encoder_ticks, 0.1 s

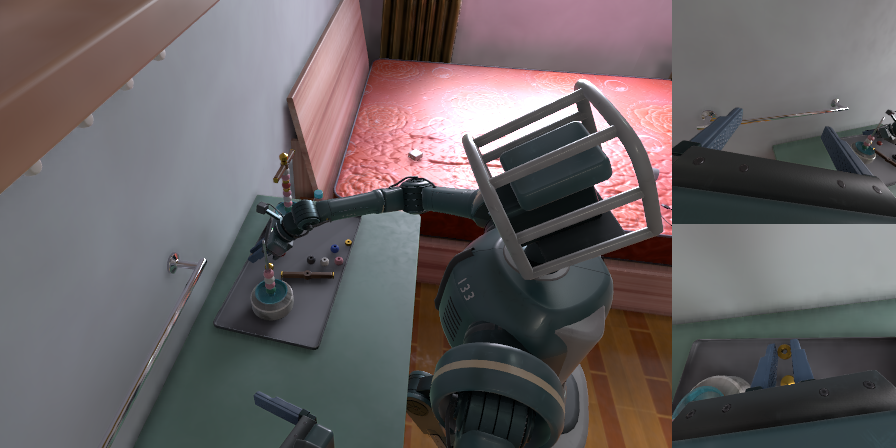R joints 57 32 -62 79 -137 52 28, 666 -159 847, 67 22 -71, 30 -95 -1, 19. L joints -1 42 59 142 -105 77 -5, 367 394 1157, 98 -16 -14, -19 -97 -16, 110. Torso joints 352. Base. Camera 151 594 1769, 26 -69 -68, -94 -34 0
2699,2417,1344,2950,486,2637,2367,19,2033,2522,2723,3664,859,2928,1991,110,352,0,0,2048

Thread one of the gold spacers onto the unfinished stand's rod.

2735,2469,1359,3033,593,2679,2279,0,2033,2522,2723,3664,859,2928,1992,110,352,0,0,2048
